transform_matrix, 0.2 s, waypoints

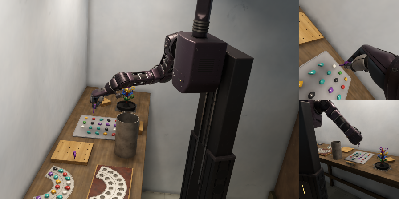R 402 -330 988, 16 -16 -97, 97 -17 19, 0, tips 13 36 105, 14 45 106, 6 37 57, -9 34 51, -18 34 46. Base. Camera 683 1199 1740, -32 -86 -41, -95 31 10
matrix: 0.197 0.966 0.165 0.402 0.972 -0.171 -0.164 -0.330 -0.131 0.192 -0.973 0.988; gripper: 0.000; thumb: 0.013 0.036 0.105; index: 0.014 0.045 0.106; middle: 0.006 0.037 0.057; ring: -0.009 0.034 0.051; little: -0.018 0.034 0.046
base: 0.000 0.000 0.000

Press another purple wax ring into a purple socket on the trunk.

matrix: 0.255 0.952 0.166 0.359 0.962 -0.233 -0.140 -0.377 -0.094 0.196 -0.976 1.000; thumb: 0.014 0.042 0.103; index: 0.015 0.039 0.104; ring: -0.009 0.035 0.052; little: -0.017 0.034 0.046
